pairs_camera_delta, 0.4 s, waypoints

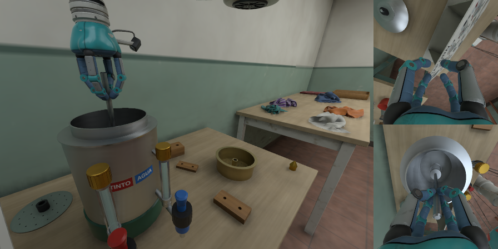R -177 -69 309, 0 94 35, 9 35 -93, 6, tips 0 -9 123, 12 0 123, 0 10 124, -8 0 123. L -443 68 -9, 1 93 36, 91 -16 39, 30, tips 0 22 123, 22 0 123, 0 -22 123, -22 0 123. Base. Camera 393, 0 -93 -35

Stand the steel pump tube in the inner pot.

R: position x=+0 y=+39 z=+14 rotation rx=+0.0 ry=+0.0 rz=+0.1 grip=-6 thumb thumb_x=+1 thumb_y=+11 thumb_z=-6 index index_x=-16 index_y=-1 index_z=-9 middle middle_x=+2 middle_y=-16 middle_z=-9 ring ring_x=+13 ring_y=-1 ring_z=-8 | L: position x=+0 y=+0 z=+0 grip=+1 thumb thumb_x=+0 thumb_y=+0 thumb_z=+0 index index_x=+0 index_y=+0 index_z=+0 middle middle_x=+0 middle_y=+0 middle_z=+0 | base forward=+0 left=+0 turn_left=+0.0
